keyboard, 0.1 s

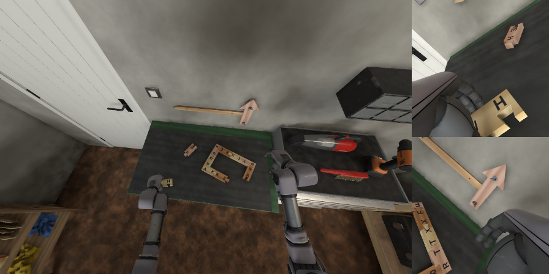R 330 696 206, 0 100 0, 0 0 100, 66, tips 15 6 125, 24 87 126, 5 87 126, -11 40 66, -27 38 59. L -278 915 134, 0 100 -1, 14 -1 -99, 40, tips 15 -20 124, 23 -75 125, 5 -75 125, -12 -43 55, -28 -40 51. Base. Head 0 63. Camera 1846, 0 89 45, 100 0 0

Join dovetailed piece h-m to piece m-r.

L> x15 B -2 0 -2.1
